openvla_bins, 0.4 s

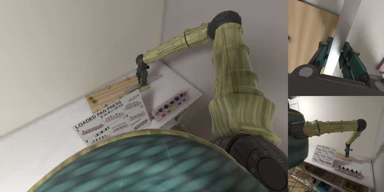R -14 -112 1018, 0 57 82, 56 68 -47, 28. Base. Head -20 54. Camera 856, 0 -58 -81

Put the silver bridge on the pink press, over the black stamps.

199 141 106 128 126 125 0 128 128 128 128 128
